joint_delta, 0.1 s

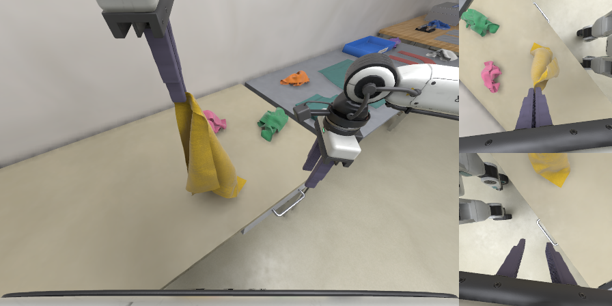R joints 99 53 -98 116 -83 88 -16, 394 -216 982, -5 1 -100, 98 -19 -5, 45. L joints 122 27 -84 99 111 -103 -12, 417 90 1211, 18 1 -98, -98 -5 -18, 3. Torso joints 404. Base. Head 0 50. Camera 147 0 1368, 64 0 -77, 0 -100 0

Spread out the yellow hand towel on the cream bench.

R499500499500498499500500 L504500495499503502498497 T501
